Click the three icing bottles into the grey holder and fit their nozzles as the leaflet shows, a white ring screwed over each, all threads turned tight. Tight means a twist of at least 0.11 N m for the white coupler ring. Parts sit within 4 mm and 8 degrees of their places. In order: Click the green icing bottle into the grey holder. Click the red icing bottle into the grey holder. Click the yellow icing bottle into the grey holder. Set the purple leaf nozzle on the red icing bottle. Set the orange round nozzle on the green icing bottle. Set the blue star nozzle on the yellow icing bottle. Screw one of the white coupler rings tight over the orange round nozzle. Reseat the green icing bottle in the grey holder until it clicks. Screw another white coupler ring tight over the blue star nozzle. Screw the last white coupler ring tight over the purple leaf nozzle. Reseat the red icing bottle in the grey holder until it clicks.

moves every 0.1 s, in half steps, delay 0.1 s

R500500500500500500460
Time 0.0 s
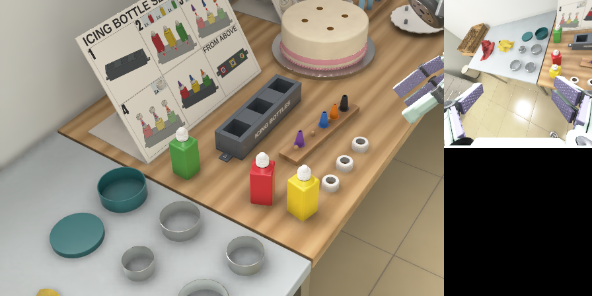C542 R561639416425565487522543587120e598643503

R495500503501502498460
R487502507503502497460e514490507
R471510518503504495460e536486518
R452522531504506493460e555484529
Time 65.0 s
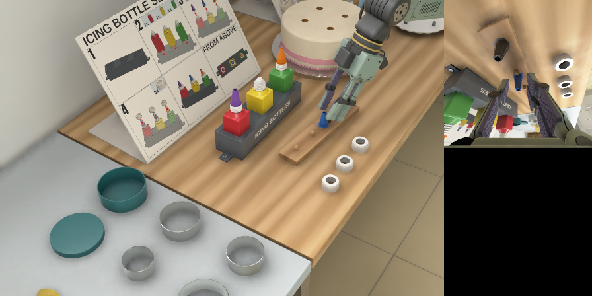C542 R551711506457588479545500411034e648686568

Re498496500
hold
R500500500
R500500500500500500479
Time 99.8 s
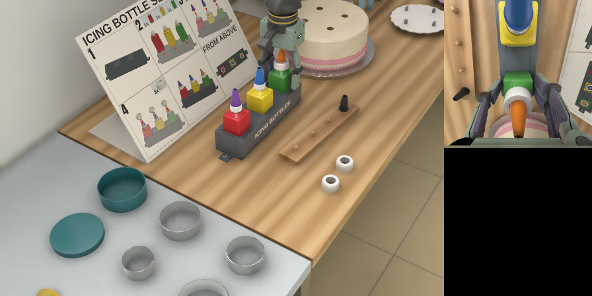C542 R527704530499600500419500559061e613642560

hold
R500488500
R500472500
R500444500
R502424500
R503406495e502452483
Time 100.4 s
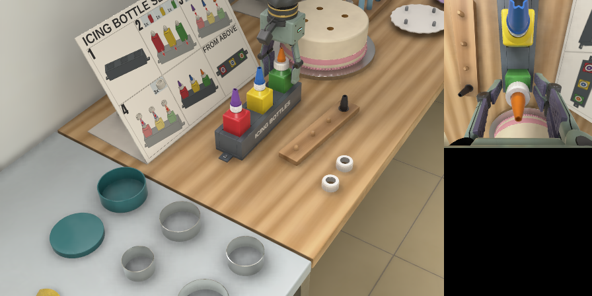C542 R527698530499600500419499559061e613640560

R507400488500496500487e503448481
R517420469502476500500
R526450450500454498500
R535478433500440498500
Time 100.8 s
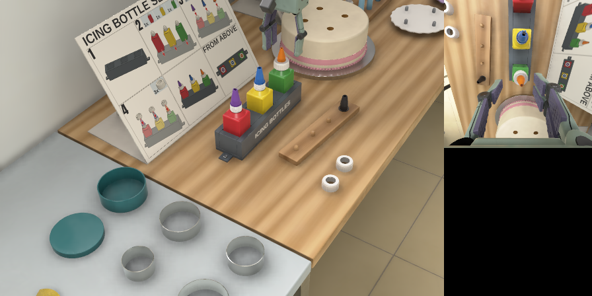C542 R529678526499600501413499549053e614631556

R538494424500436498500
R543500417500432500500e496506501
R545502416500430498500e491504498
R543500419500432498500
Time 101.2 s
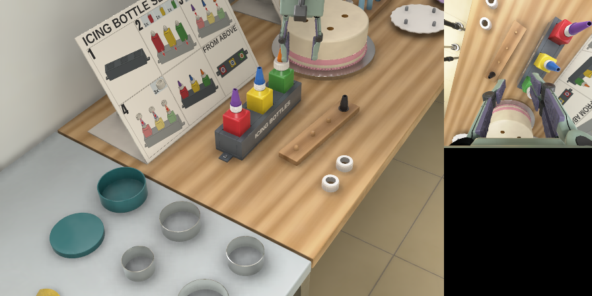C542 R536677512499600500401499511048e614632557

R541500419500432498500
R543500417500432498500
R543502417500432498500
R543502417500432498500e465510486
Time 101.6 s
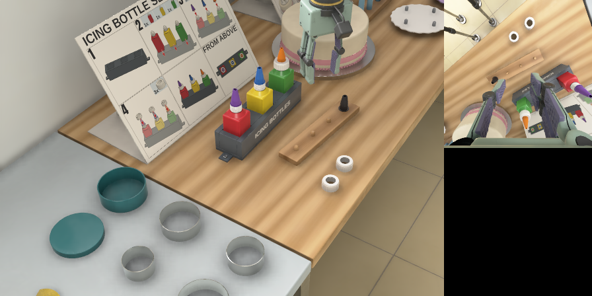C542 R545677495500600501407500463048e609634556

R542506421500432498500e465510486
R538522430498440499500
R529542443498452499500
R518572464500472498500
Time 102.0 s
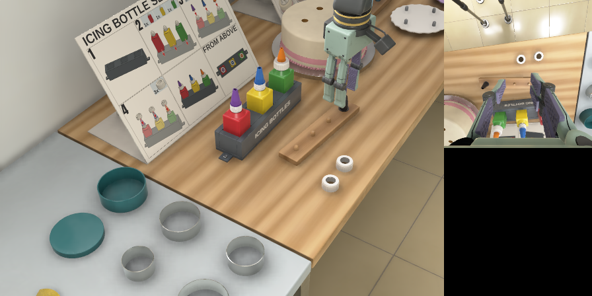C542 R554678479500600501435500424048e602637553

R508594483500488500500
R503598497
R500588500e499540511
R500566500e500526506
